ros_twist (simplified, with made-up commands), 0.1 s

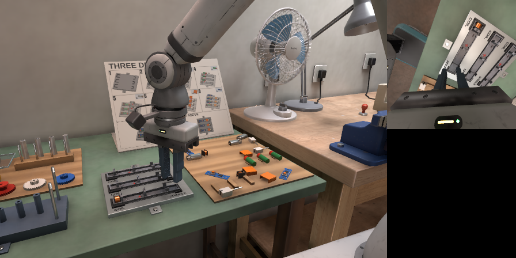R 383 298 896, 0 0 -100, 81 59 0, 23. Camera -95 420 1172, 89 -32 -33, -34 -94 0

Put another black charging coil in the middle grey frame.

twist: {linear: {x: 0.000, y: -0.276, z: 0.003}, angular: {x: -0.03, y: -0.01, z: 1.36}}
gripper: {position: 0.023}
